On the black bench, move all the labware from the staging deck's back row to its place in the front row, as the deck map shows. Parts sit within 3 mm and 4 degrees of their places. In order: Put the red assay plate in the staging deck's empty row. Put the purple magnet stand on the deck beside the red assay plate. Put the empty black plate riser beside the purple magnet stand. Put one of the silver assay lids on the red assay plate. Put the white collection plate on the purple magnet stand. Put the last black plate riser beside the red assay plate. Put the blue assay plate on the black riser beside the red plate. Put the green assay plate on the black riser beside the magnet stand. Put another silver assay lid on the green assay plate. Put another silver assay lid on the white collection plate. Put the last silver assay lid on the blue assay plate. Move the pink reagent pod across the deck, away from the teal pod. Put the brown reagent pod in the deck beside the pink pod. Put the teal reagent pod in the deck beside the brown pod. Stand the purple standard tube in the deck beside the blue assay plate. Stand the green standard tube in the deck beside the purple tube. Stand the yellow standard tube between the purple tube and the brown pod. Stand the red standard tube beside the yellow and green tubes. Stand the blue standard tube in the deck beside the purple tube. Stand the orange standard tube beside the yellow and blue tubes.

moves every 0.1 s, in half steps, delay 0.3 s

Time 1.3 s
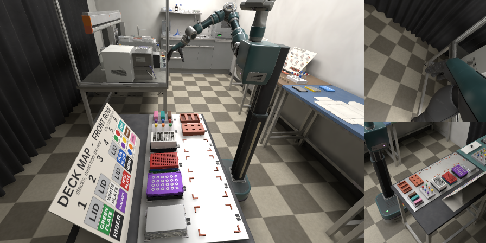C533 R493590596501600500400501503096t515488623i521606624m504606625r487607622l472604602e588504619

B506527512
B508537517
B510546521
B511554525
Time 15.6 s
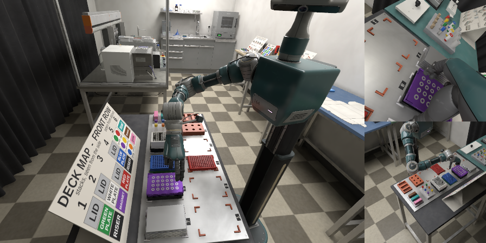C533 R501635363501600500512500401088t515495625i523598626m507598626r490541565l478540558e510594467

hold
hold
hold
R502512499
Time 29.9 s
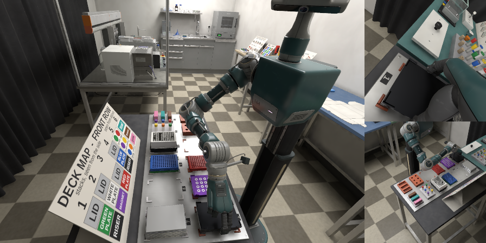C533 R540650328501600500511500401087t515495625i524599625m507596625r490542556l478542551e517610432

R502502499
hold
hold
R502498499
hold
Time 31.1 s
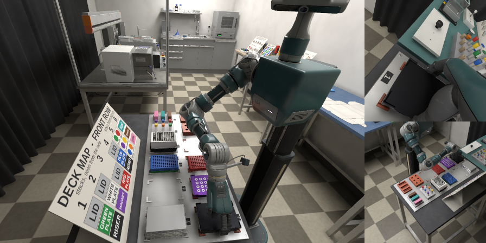C533 R540651328501600500511500401087t515495625i524599625m507596625r490542556l478542551e518611432

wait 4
R503500500500500500500t501519502i500490502m499492500
Rt500502500i500499500m500499500
Rt500499500i500501500m500501500
Rt500499500i500501500m500501500
Rt500499500i500501500m500502500
Rt500499500i500500501m500502500
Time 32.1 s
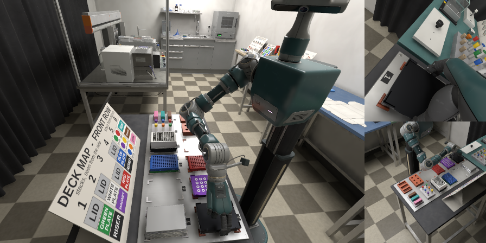C533 R540652328501600501511501401090t515494624i524600625m507597625r490542556l478542551e518611432

Rt501496499i500505499m500509500r500499502l500499501
R502500499t501496499r500498506l501498505
Rm500505500r500499506l500499503
Rl501499505
Rr500500502l501499504
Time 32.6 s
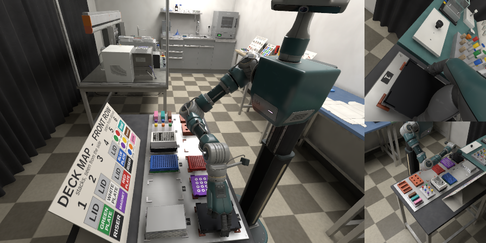C533 R540651328501600500511500401096t515490624i524605625m507604626r490541557l478541552e518611432

Ri500501500r500500502
R503490500r500500502l500500502
R503470500498500501500r500500502l500500501
R500442500t500501500i500497501m500499500r500500502
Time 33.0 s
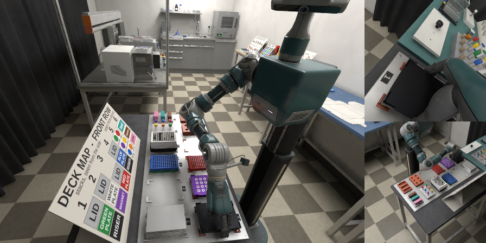C533 R540651328501600500511500401096t515487623i524605624m507607626r490540563l479539558e518611432

R500416500t500506502i500495502m500496500r500500501
R480414498t500503501i500497501m500498500
R441442493t500505502i500497501m500499500
R407474489t500510502i500496501m500496500r500500498l500500499
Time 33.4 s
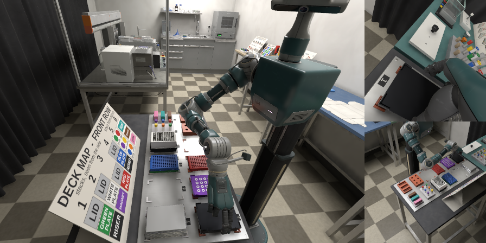C533 R540644329500600500511500401096t515488623i524604625m507606626r490540566l479539559e516609432

R390492487t500501500i500503499m499500500r500500501l500500501
R389498488t500496499i500503499m500499500r500500501l500500501
R390500487500498500500
R393502487
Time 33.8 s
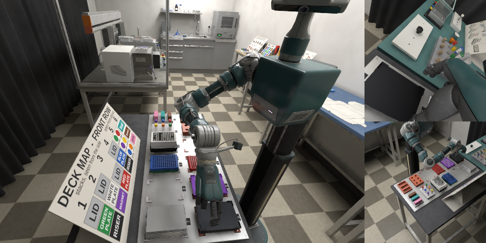C533 R526633327501600500511500401088t516497625i524599627m507602626r490540565l479539559e511602430

R399514488
R420526492
R456540496
R486538498
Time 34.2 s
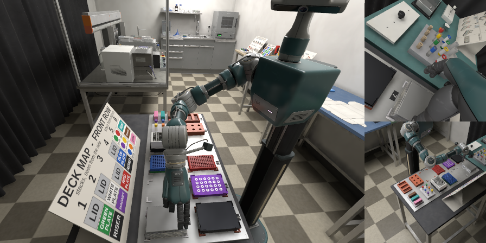C533 R503634324501600500512500401096t515491624i524602625m506602626r490540566l478539560e508596429

hold
hold
R503500500
hold
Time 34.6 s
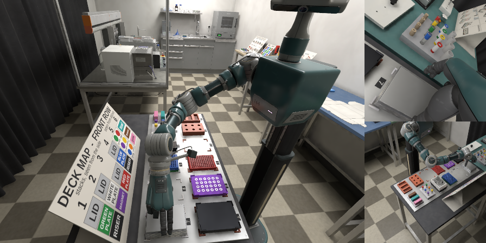C533 R495641323501600500512500401096t515491624i524602625m506602626r490540566l478539560e509597426

hold
R503508498
R503518498
R503524498
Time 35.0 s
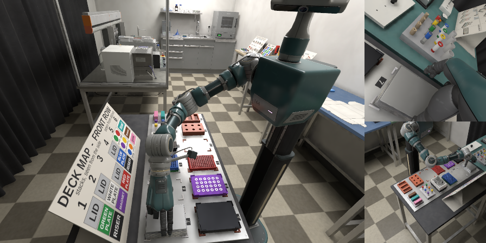C533 R495641323501600500512500401096t515491624i524602625m506602626r490540566l478539560e509597426

R502524499t500504500i500497500m500498500
R503520500t500506500i500495500m500492500
R503514500i500495500m500496500
R503508500t500505500i500496500m500496500
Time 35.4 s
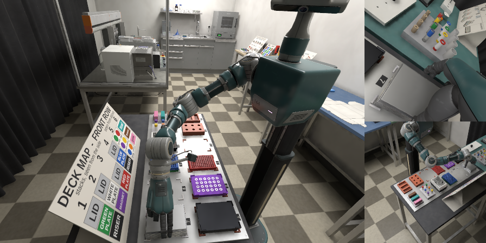C533 R495645323501600500512500401096t515491624i524602625m506602626r490540566l478539560e510598426

Rt499504500i500495500m500500499
R502502499t500508501i500497501m500496500r500500499l500500499
R502502499501502502500t500516501i499494501m500493500r500500497l501500497
Rt501520501i499491501m500490500
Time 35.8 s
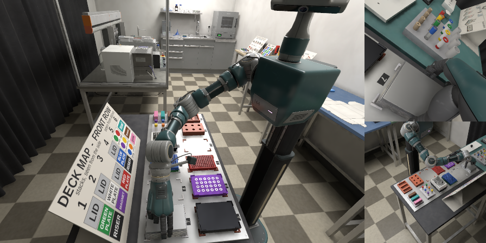C533 R495648323501600500512500401084t515497624i524596625m506597625r490540566l478539560e511600426

R503498500m500491500r500500497l501501497
R502486499i500490501m500490500r500500497
R504470502t501518501i500491501r500500497l500500498e489484506
R516450523t501517501m499491500r500500497l500500498e482482529
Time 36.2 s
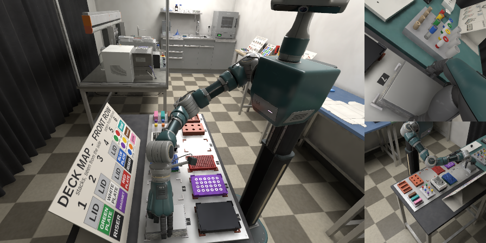C533 R495648323500600500511500401082t515499624i524596626m507596625r490540563l479539557e511600426

R530442551r500500497l500500498e483486556
R543452578l500501498e490498581
R553470593r500501498l500501498e499506595
R558488602r500501498l500501498e508510603
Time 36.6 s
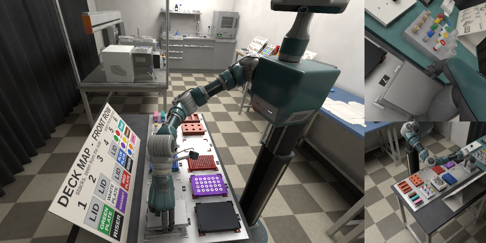C533 R496641326500600500511500401082t515499624i524596625m506596625r490540560l479540554e509598428

R558494602e513508604
R558498602e520504604
R559500601502498499500i499491501m500491500r499501499
R559500601
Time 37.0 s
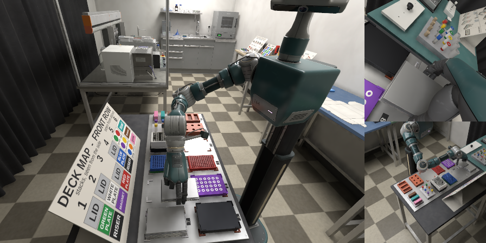C533 R506636346499600500511500401082t516499624i524596625m506596625r490541557l478541552e508598448

R559504601
R556510601t500518501r500502499
R555518599
R552532592
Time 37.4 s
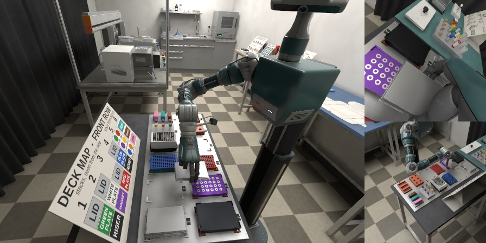C533 R518636367499600500511500401082t516499624i523596625m506596625r490542556l478541551e513599469

R547544580
R532550551t500519500i500490501
R517546525m500490500
R507528505
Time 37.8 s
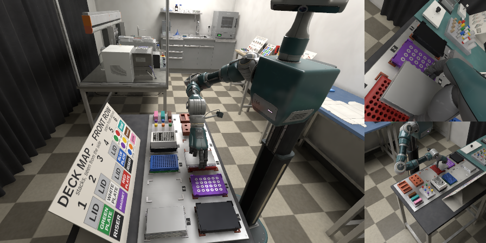C533 R528641387500600500511500401081t516499625i523596625m506596625r490543556l478541551e524596490

R503510500
hold
Rt500517501i499491501m500492500
Rt500516501i499492501
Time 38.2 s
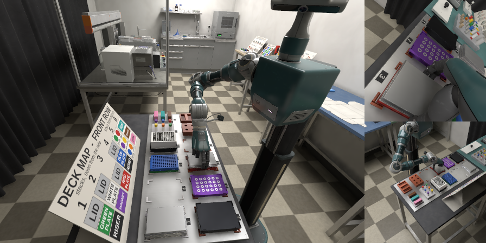C533 R531649392500600500511500401081t515499624i524596625m506596625r490543556l478541551e530595497

Rt500515501
hold
R502496496
Rt500517501
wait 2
R503502500
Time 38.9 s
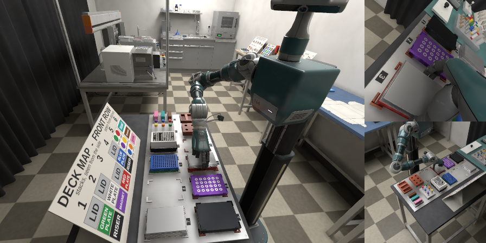C533 R531649392500600500511500401082t515499624i523596625m506596625r490543556l478541551e530595497

R503504500t500518501i500491501m500491500
R503508500
R503508498
R503510498t500519501i499490501m500490500
R503508498t501520500
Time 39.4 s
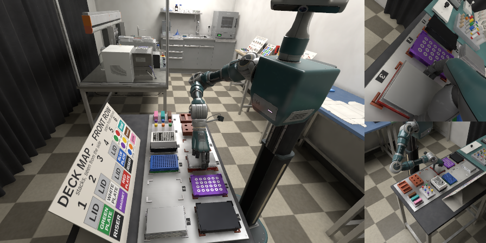C533 R531650392500600500511500401081t515499624i524596625m506596625r490543556l478541551e531595497

hold
hold
hold
Rt501519501
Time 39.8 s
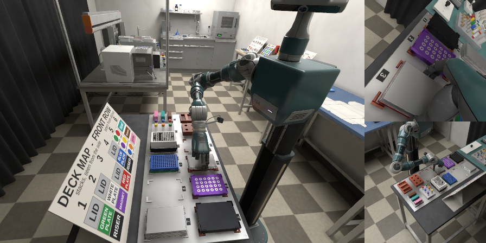C533 R531652392500600500511500401081t515499624i524596625m507596625r490543556l478541551e531596497

Rt501518501i500491501m500491500
R503500500t501517501
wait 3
Rt500509501i500495501m500495500
Rt501500500i500499500m500499500
R503498500t500499500i500501500m500501500
R503494500t500499500i500502500m500502500
R502474499t500499500i500502500m500502500
R500452500t500501500i500499500m500499500
R483430508t500496500i500503500m500503500r500499501l500499501
R462420520i500503500r500499502l500499504
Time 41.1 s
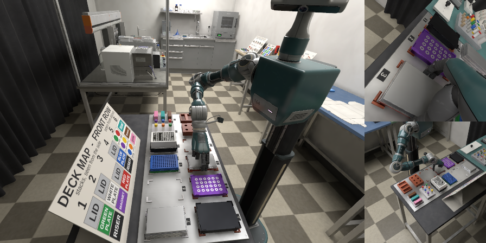C533 R531651393500600500511500401086t515497624i524598625m507598625r490543556l478541551e531596497

R437432537r500498506l500499503
R420452547r500499504l501499506
R410470553499500498500r500497504l501499504
R405480554r500498504l501499504
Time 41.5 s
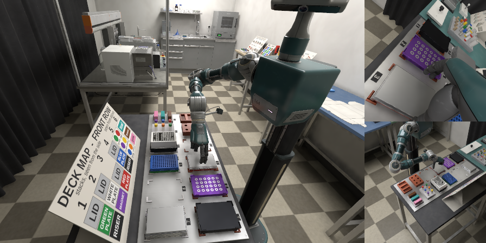C533 R527639395500600500511500401092t515494624i524601625m507600625r490542557l478541553e529590500

R405488557
R406494556
R408498555r500501501
R413504551r500501501
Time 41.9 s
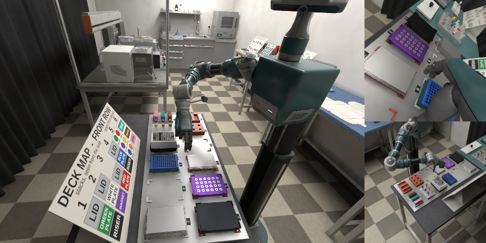C533 R509631405500600500512500401093t515493624i524601625m507601625r490539563l479539558e530580506

R436516538r500501501
R463526524
R487520510
R497506502
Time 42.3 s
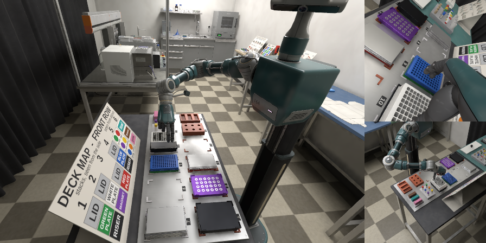C533 R490631417501600500512499401093t515493624i524601625m507601625r490540565l479539560e530578507

hold
hold
hold
hold
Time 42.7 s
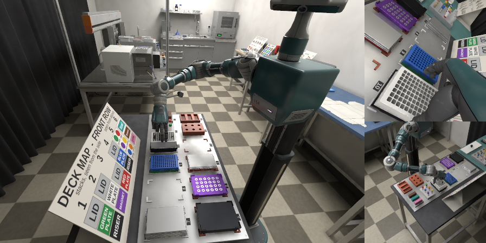C533 R484635420501600500512500401093t515493624i524601625m507601625r490540566l479539560e530579506

R503498498
hold
R503498498
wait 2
R502508499
R502518499
R503526498e499502498
R503528498t500504500i500497500m500498500
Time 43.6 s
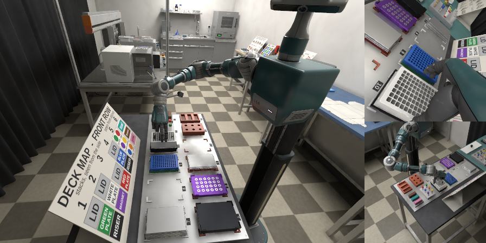C533 R484635420501600500512500401093t515493624i524601625m507601625r490540566l479539560e530579506

R503522498t500509500i500491500m500492500
R504516499t500502500i500497500m500499500
R503510500t500508501i500497500m500496500r500500499l500500499
Rt500516501i499494501m500493500r500500497l500500498
